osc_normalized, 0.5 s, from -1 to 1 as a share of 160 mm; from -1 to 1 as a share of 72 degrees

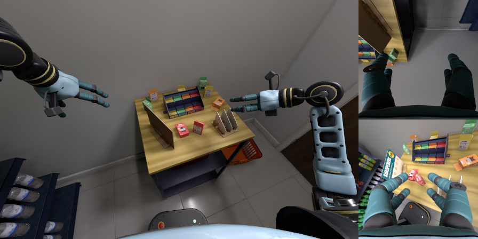R 467 -271 235, 50 65 -57, 52 -76 -40, 37, tips 19 -27 130, 19 26 131, -19 26 131, -19 -26 131. L 461 270 292, 34 3 -94, -20 98 -4, 112, tips 19 66 131, 19 -66 131, -19 -66 131, -19 66 131. Base. Camera 130 -8 574, 64 -7 -77, -10 -99 0

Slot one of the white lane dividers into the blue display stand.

[0.314, -0.173, -0.350, -0.254, 0.070, -0.079, 0.34, 0.000, 0.000, 0.000, 0.000, 0.000, 0.000, 0.000, 0.000, 0.000, 0.000, 0.000, 0.000, 0.000, 0.000, 0.000, 0.000, 0.000, 0.000, -1.00, 0.000, 0.000, 0.000, 0.000, 0.000, 0.000, 0.000, 0.000, 0.000, 0.000, 0.000, 0.000, 0.000, 0.000, 0.000]
